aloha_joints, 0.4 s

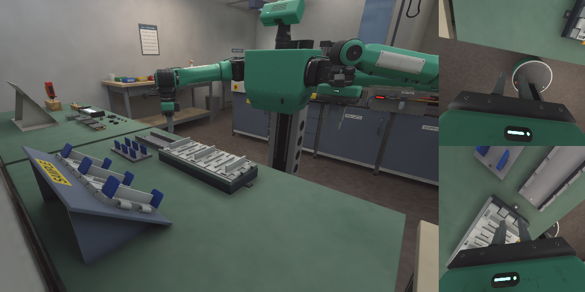R joints 81 39 -79 95 -96 96 -84, 617 -197 121, -1 0 -100, -66 -75 1, 26. L joints 94 80 -80 128 -81 100 50, 417 379 209, 0 -1 -100, 1 -100 1, 26. Torso joints 600. Base. Camera 1155 556 409, -69 -61 -38, -66 75 0
[1.635, 1.393, -1.394, 2.233, -1.413, 1.746, 0.866, 0.24, 1.418, 0.686, -1.379, 1.664, -1.671, 1.682, -1.463, 0.23, 0.600, 0.000, 0.000, 0.000]

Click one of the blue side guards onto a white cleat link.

[1.635, 1.394, -1.393, 2.234, -1.412, 1.746, 0.866, 0.24, 1.432, 0.604, -1.366, 1.266, -1.722, 1.655, -1.187, 0.23, 0.600, 0.000, 0.000, 0.000]
